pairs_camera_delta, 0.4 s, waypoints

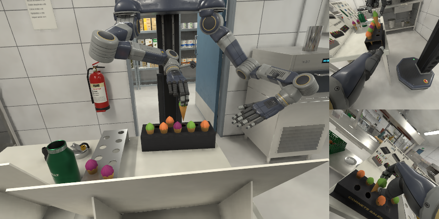R 73 -28 716, 10 99 1, 13 0 -99, 27, tips 15 25 124, 24 66 126, 7 67 126, -10 42 58, -22 41 52. L 384 45 795, -13 64 75, 95 -13 28, 28, tips 55 -104 74, 26 -141 100, 5 -154 102, -17 -145 97, -40 -123 85. Base. Camera 434, -4 -91 -40

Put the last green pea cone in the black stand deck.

R: position x=+0 y=+5 z=+2 rotation rx=+0.1 ry=-0.2 rz=-0.1 grip=-15 thumb thumb_x=+1 thumb_y=+7 thumb_z=-2 index index_x=-1 index_y=-5 index_z=-2 middle middle_x=+0 middle_y=-2 middle_z=-1 ring ring_x=+0 ring_y=+0 ring_z=+0 little little_x=+0 little_y=+0 little_z=+0 | L: position x=-1 y=+0 z=+0 grip=-1 index index_x=+0 index_y=-2 index_z=-3 middle middle_x=+0 middle_y=+1 middle_z=+0 ring ring_x=+0 ring_y=+0 ring_z=+0 | base forward=+0 left=+0 turn_left=+0.0
